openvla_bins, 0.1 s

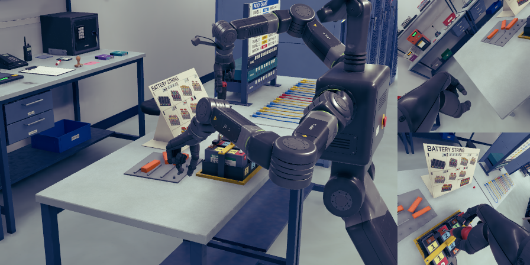R 78 -161 2039, 0 100 9, 3 -9 100, 38, tips 15 20 125, 24 73 125, 6 74 125, -10 40 66, -22 39 60. L -39 107 1563, 0 95 32, 81 18 -55, 6, tips 16 -32 124, 16 -62 126, 6 -43 74, -10 -40 66, -22 -39 59. Base. Camera 792, 0 -95 -31

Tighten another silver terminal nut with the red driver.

128 128 127 127 88 114 101 128 128 128 128 128 128 128 128 128 128 128 128 128 128 128 128 128 128 128 128 128 16 128 128 128 128 128 128 128 128 128 128 128 128 128 128 128 128 128 128
